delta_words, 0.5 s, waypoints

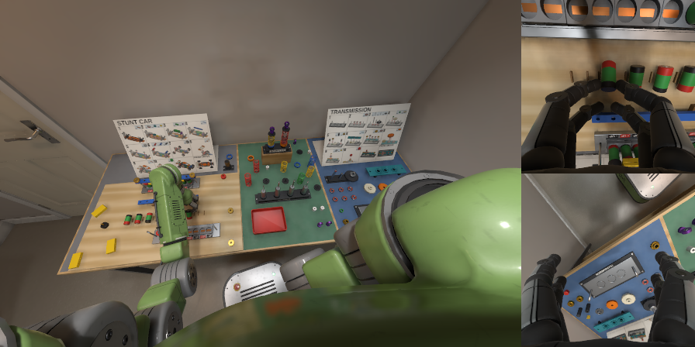R 517 614 170, 0 100 0, -90 0 44, 126, tips 18 -74 147, 18 74 147, -18 74 147, -18 -74 147. L -326 740 301, -5 100 -1, -99 -5 -11, 18, tips 18 17 146, 18 -17 146, -18 -13 145, -18 12 145. Base. Camera 791, 0 84 55, 100 0 0

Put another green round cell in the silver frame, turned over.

R right 0 L left 5 up 23 near 9 tipaway 4 ccw 7 tipleft 1 close 15t500496499i500507498m500502499r500498499 B500500500
